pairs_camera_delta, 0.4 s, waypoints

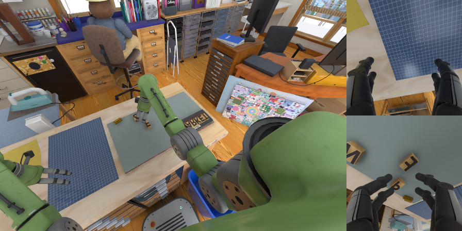R -179 0 774, -27 57 78, -17 77 -62, 49, tips 18 -33 146, 18 32 147, -18 33 147, -18 -32 146. L -522 281 543, -2 61 79, 96 -20 18, 126, tips 18 74 147, 18 -74 147, -18 -74 147, -18 74 147. Base. Head -26 51. Camera 696, 0 -62 -78

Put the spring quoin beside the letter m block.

R: position x=-134 y=-12 z=+12 rotation rx=+3.6 ry=+10.2 rz=+24.9 grip=-1 index index_x=+0 index_y=+0 index_z=+0 middle middle_x=+0 middle_y=+0 middle_z=+0 ring ring_x=+0 ring_y=+0 ring_z=+0 | L: position x=+0 y=+0 z=+0 | base forward=+0 left=+0 turn_left=+0.0
